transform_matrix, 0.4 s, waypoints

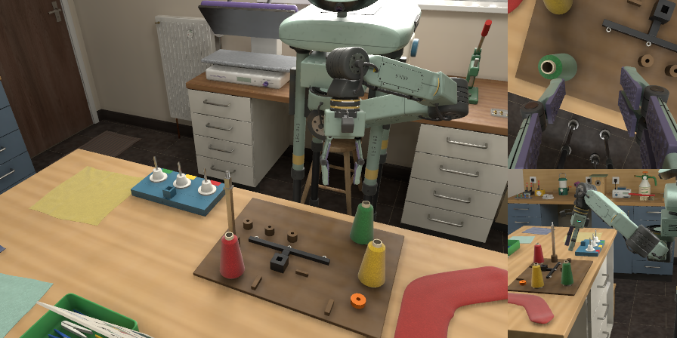R 618 137 1073, 29 10 -95, 31 -95 0, 56. Base. Camera 1388 294 1576, -76 -37 -53, -42 91 -3
matrix: 0.906 0.310 0.290 0.618 0.294 -0.951 0.098 0.137 0.306 -0.003 -0.952 1.073; gripper: 0.056
base: 0.000 0.000 0.000

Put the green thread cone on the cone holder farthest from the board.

matrix: 0.845 0.446 0.296 0.621 0.423 -0.895 0.143 0.196 0.329 0.004 -0.944 1.058
